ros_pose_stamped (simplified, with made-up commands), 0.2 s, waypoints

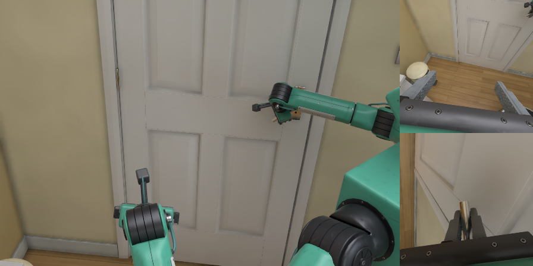R 784 -380 960, 36 -48 -80, 84 -21 50, 16. L 453 439 1162, 68 -43 -59, -59 -80 -10, 110. Camera -247 864 1932, 64 -53 -56, -61 -79 4
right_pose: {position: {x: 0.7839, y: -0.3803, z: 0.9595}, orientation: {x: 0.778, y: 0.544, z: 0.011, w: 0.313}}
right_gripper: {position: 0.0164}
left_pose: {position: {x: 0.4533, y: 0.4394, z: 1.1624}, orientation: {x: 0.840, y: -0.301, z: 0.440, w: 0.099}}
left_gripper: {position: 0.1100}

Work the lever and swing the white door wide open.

right_pose: {position: {x: 0.7607, y: -0.3548, z: 0.9559}, orientation: {x: 0.777, y: 0.552, z: 0.019, w: 0.303}}
right_gripper: {position: 0.0000}
left_pose: {position: {x: 0.4528, y: 0.4386, z: 1.1627}, orientation: {x: 0.839, y: -0.303, z: 0.441, w: 0.104}}
